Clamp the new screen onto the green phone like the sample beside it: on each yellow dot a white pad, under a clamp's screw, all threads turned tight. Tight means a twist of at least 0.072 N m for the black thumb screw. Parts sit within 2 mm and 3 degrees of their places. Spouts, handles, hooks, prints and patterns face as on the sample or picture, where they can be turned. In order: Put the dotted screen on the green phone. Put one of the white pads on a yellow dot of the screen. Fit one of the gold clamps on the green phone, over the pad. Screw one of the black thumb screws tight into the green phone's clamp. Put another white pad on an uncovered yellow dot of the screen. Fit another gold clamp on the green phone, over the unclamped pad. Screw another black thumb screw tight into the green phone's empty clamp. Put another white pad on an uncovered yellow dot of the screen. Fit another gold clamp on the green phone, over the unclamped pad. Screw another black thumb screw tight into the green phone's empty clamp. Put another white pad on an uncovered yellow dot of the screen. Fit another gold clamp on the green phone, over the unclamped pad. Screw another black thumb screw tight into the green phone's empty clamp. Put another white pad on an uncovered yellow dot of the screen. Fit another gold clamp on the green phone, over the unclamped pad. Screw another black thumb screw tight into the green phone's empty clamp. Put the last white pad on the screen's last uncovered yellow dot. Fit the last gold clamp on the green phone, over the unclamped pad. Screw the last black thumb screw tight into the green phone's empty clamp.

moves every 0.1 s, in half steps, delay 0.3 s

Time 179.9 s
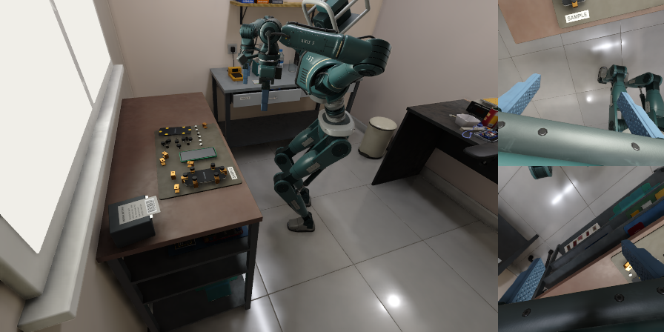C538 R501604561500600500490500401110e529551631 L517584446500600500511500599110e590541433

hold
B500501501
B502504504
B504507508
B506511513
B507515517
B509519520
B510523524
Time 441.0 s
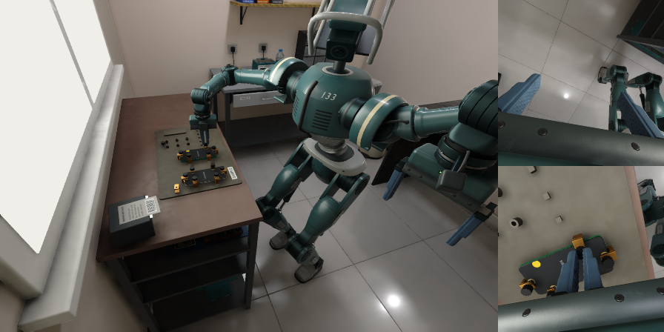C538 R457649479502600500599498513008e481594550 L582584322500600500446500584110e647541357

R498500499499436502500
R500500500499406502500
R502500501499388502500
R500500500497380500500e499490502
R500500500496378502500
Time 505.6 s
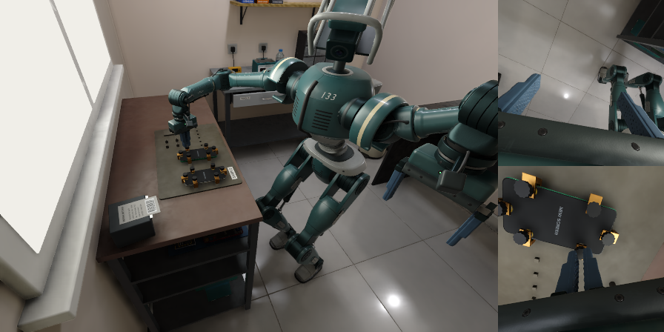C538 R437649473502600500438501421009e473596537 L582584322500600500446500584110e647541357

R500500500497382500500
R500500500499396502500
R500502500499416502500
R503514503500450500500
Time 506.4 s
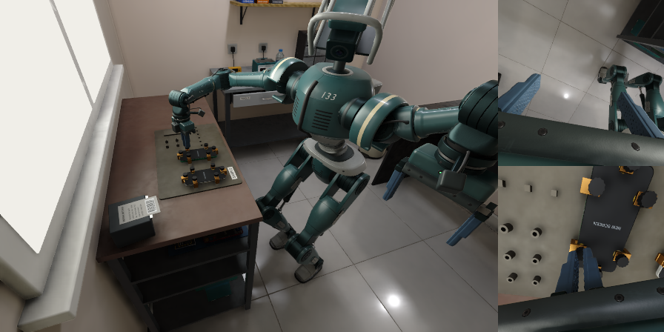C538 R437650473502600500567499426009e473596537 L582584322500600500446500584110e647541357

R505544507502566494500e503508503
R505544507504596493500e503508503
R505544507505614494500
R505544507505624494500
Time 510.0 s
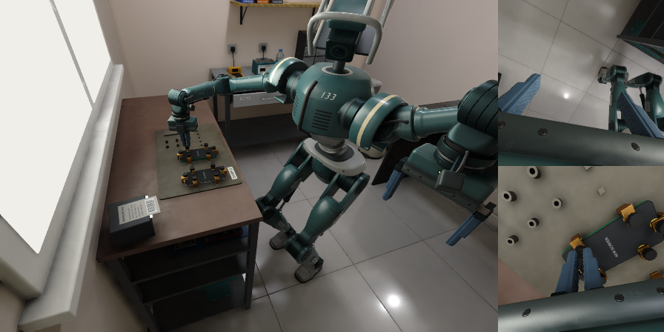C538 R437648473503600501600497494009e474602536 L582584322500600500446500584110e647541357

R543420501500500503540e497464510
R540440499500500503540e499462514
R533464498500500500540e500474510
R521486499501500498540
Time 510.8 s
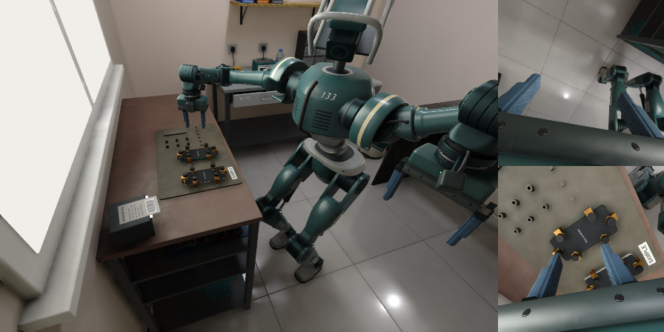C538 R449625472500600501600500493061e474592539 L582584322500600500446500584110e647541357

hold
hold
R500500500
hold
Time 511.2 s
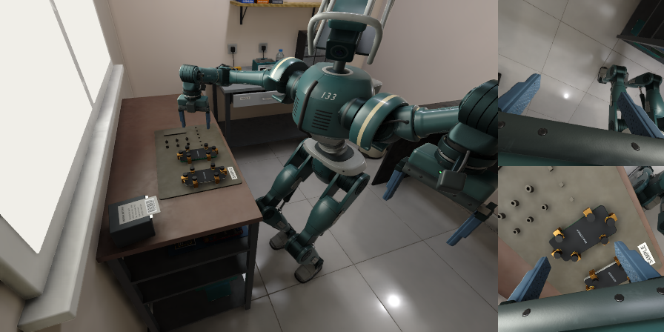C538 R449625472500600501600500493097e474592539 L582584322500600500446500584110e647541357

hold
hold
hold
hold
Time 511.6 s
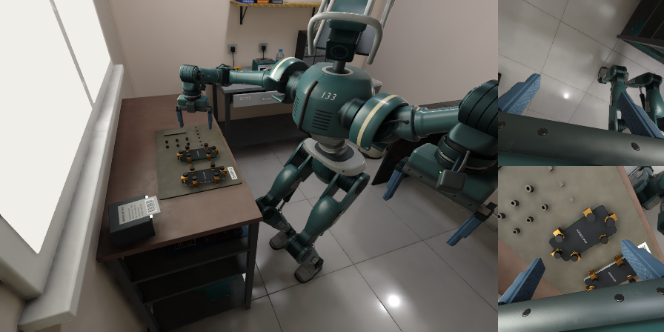C538 R449625472500600501600500494110e474593539 L582584322500600500446500584110e647541357

hold
hold
hold
hold
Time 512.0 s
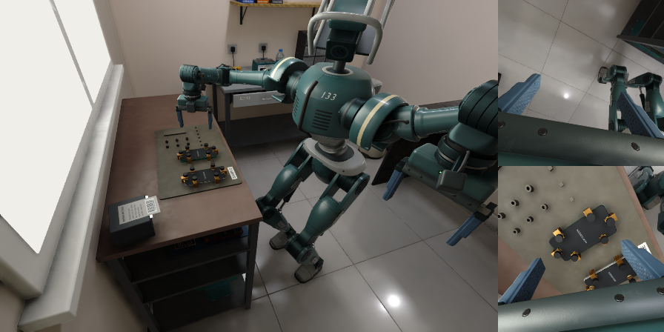C538 R449625472500600501600500494110e474593539 L582584322500600500446500584110e647541357

hold
hold
hold
hold
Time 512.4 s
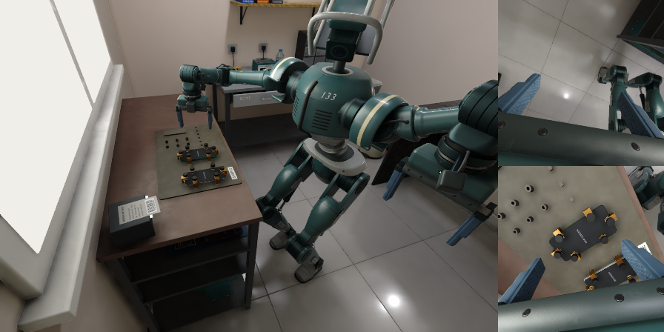C538 R449625472500600501600500494110e474593539 L582584322500600500446500584110e647541357

done
